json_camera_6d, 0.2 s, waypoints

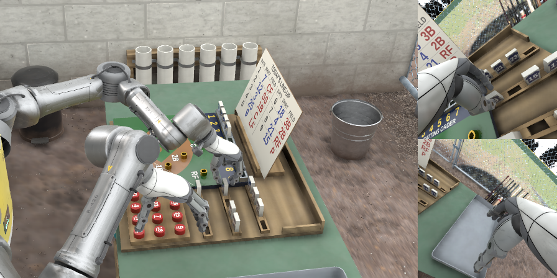R -80 166 1241, -5 82 57, 98 -6 18, 104, tips 9 -10 133, 25 112 135, 7 113 135, -11 113 131. L 50 118 1791, -5 82 57, -98 7 -18, 21, tips 15 -32 134, 25 -69 135, 7 -70 135, -11 -44 71. Base. Camera 2039, 5 -82 -57
{"right": {"position": [-0.080, 0.166, 1.241], "rotation": [-0.181, -0.571, 0.800, 0.982, -0.062, 0.178], "gripper": 0.104, "thumb": [0.009, -0.010, 0.133], "index": [0.025, 0.112, 0.135], "middle": [0.007, 0.113, 0.135], "ring": [-0.011, 0.113, 0.131]}, "left": {"position": [0.050, 0.118, 1.791], "rotation": [0.187, 0.573, -0.798, -0.981, 0.066, -0.183], "gripper": 0.021, "thumb": [0.015, -0.032, 0.134], "index": [0.025, -0.069, 0.135], "middle": [0.007, -0.070, 0.135], "ring": [-0.011, -0.044, 0.071]}, "base": [0.000, 0.000, 0.000]}

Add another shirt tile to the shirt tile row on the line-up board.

{"right": {"position": [-0.079, 0.166, 1.241], "rotation": [-0.181, -0.571, 0.801, 0.982, -0.063, 0.177], "gripper": 0.104, "thumb": [0.009, -0.010, 0.133], "index": [0.025, 0.112, 0.135], "middle": [0.007, 0.113, 0.135], "ring": [-0.011, 0.113, 0.131]}, "left": {"position": [0.049, 0.132, 1.802], "rotation": [0.186, 0.573, -0.798, -0.981, 0.066, -0.181], "gripper": 0.013, "thumb": [0.016, -0.036, 0.134], "index": [0.025, -0.064, 0.135], "middle": [0.007, -0.066, 0.135], "ring": [-0.011, -0.044, 0.070]}, "base": [0.000, 0.000, 0.000]}
